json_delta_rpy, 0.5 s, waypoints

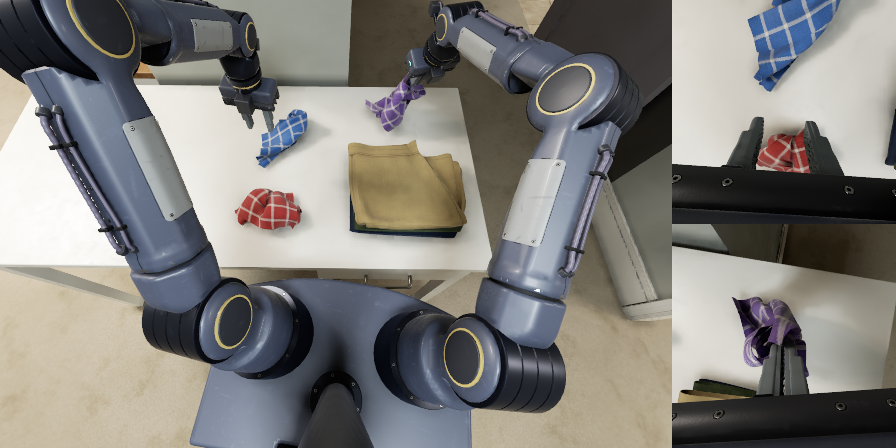R 724 -99 978, 39 16 -91, 39 -92 0, 2. L 518 266 980, 0 0 -100, -4 -100 0, 40. Base. Head 9 66. Camera 33 9 1557, 40 6 -91, 15 -99 0

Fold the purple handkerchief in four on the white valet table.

{"right": {"position": {"x": 0.1, "y": -0.4, "z": -0.6}, "rotation": {"roll": 0.0, "pitch": 0.1, "yaw": 0.0}, "grip": 0.00}, "left": {"position": {"x": 0.2, "y": -0.2, "z": -0.1}}, "base": {"forward": 0.0, "left": -0.2, "turn_left": 0.0}, "head": {"pan": -0.1, "tilt": -0.1}}
